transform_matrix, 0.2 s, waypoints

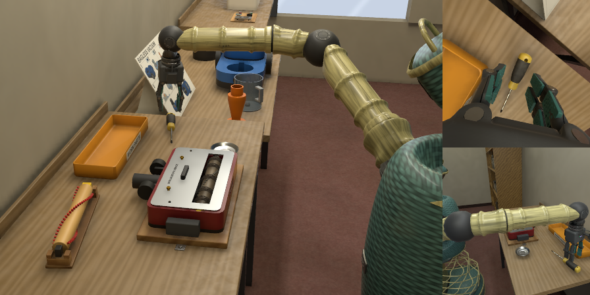R 791 -676 38, 6 -3 -100, -95 -30 -5, 52. Camera 432 1051 744, 9 -89 -44, -99 -11 2
matrix: 0.296 -0.953 0.060 0.791 -0.954 -0.298 -0.029 -0.676 0.046 -0.048 -0.998 0.038; gripper: 0.052

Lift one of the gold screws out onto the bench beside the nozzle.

matrix: 0.467 -0.847 0.253 0.788 -0.846 -0.512 -0.150 -0.669 0.257 -0.144 -0.956 0.088
